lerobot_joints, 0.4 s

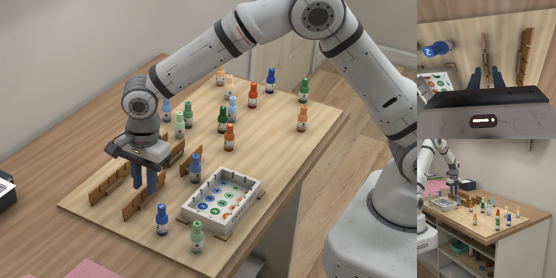R joints -33 35 93 1 52 -60, 543 314 58, -1 0 -100, 100 4 -1, 26. Torso joints 405. Camera -103 1093 894, 43 -69 -58, -84 -55 3
{"j1.pos": -32.8, "j2.pos": 35.3, "j3.pos": 92.9, "j4.pos": 0.5, "j5.pos": 52.0, "j6.pos": -60.0, "grip.pos": 23, "t1.pos": 405.0}

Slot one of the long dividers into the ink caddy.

{"j1.pos": -32.8, "j2.pos": 36.1, "j3.pos": 93.5, "j4.pos": 0.6, "j5.pos": 50.5, "j6.pos": -60.0, "grip.pos": 23, "t1.pos": 405.0}
